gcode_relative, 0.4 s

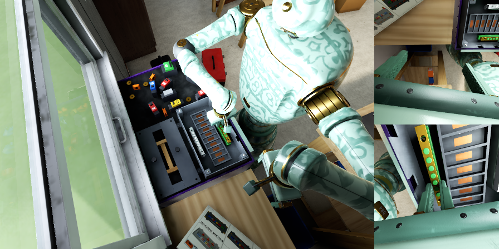R 329 63 54, 0 0 -100, 100 1 0, 13. L 348 368 303, -2 0 -100, -23 -97 0, 110. Base. Camera 548 376 907, -9 -40 -91, -92 38 -8

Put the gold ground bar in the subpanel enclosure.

T1 G91 G1 X0.0 Y0.1 Z-10.6 A0.0 B0.0 C0.0 S28.3
